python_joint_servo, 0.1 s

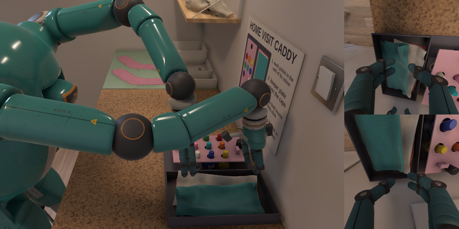R joints 90 29 -39 44 57 -88 -63, 698 -146 899, 20 8 -98, 0 100 8, 26, tips 0 -23 145, 12 20 146, -12 21 146. L joints 131 13 -117 68 -50 48 155, 511 -149 892, 11 -18 -98, 2 98 -18, 27, tips 0 23 146, 12 -21 146, -12 -21 146. Torso joints 444. Base. Camera 420 -717 1411, 6 85 -52, 100 -6 3
right.servo_j([1.574, 0.499, -0.675, 0.777, 0.989, -1.544, -1.108])
right.gripper.move(0.026)
right.move_thumb(0.000, -0.023, 0.145)
right.move_index(0.012, 0.020, 0.146)
right.move_middle(-0.012, 0.021, 0.146)
left.servo_j([2.285, 0.219, -2.046, 1.191, -0.871, 0.830, 2.705])
left.gripper.move(0.027)
left.move_thumb(0.000, 0.023, 0.146)
left.move_index(0.012, -0.021, 0.146)
left.move_middle(-0.012, -0.021, 0.146)
torso.move(0.444)
base.move(0.000, 0.000, 0.000)

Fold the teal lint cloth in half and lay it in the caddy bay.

right.servo_j([1.575, 0.503, -0.673, 0.784, 0.990, -1.550, -1.105])
right.gripper.move(0.029)
right.move_thumb(0.000, -0.027, 0.145)
right.move_index(0.012, 0.025, 0.146)
right.move_middle(-0.012, 0.025, 0.147)
left.servo_j([2.290, 0.222, -2.045, 1.196, -0.870, 0.832, 2.706])
left.gripper.move(0.030)
left.move_thumb(0.000, 0.027, 0.146)
left.move_index(0.012, -0.026, 0.146)
left.move_middle(-0.012, -0.026, 0.146)
